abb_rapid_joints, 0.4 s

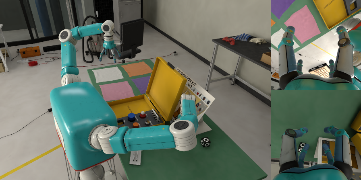R joints 102 69 -93 99 107 -80 4, 489 -286 109, 0 0 -100, 72 70 0, 60, tips 0 -36 123, 37 0 123, 0 37 123, -37 0 123. L joints 156 85 -118 103 -47 103 -48, 350 334 357, 0 0 -100, 0 -100 0, 126, tips 0 73 123, 73 0 123, 0 -73 123, -73 0 123. Torso joints 337. Base. Camera -164 -861 952, 42 71 -56, 86 -52 -1
T_ROB_R: MoveAbsJ [101.6,68.6,-92.7,98.8,106.8,-79.7,3.6], vmax, fine, tool0;
T_ROB_R: g_MoveTo 60.0;
T_ROB_R: Set_thumb [0.0,-36.5,123.4];
T_ROB_R: Set_index [37.0,0.0,123.1];
T_ROB_R: Set_middle [0.0,36.9,123.2];
T_ROB_R: Set_ring [-37.0,0.0,123.4];
T_ROB_L: MoveAbsJ [156.4,85.2,-118.2,103.4,-47.1,103.5,-48.0], vmax, fine, tool0;
T_ROB_L: g_MoveTo 126.1;
T_ROB_L: Set_thumb [0.0,72.7,123.1];
T_ROB_L: Set_index [72.8,0.0,123.1];
T_ROB_L: Set_middle [0.0,-72.8,123.1];
T_ROB_L: Set_ring [-72.8,0.0,123.1];
Set_torso [337.3];
Set_base [0.0,0.0,0.0];

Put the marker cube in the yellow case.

T_ROB_R: MoveAbsJ [97.5,64.3,-91.0,79.0,106.4,-82.7,-27.1], vmax, fine, tool0;
T_ROB_R: g_MoveTo 60.1;
T_ROB_R: Set_thumb [0.0,-36.0,123.4];
T_ROB_R: Set_index [37.2,0.0,123.1];
T_ROB_R: Set_middle [0.0,36.2,123.2];
T_ROB_R: Set_ring [-36.6,0.0,123.4];
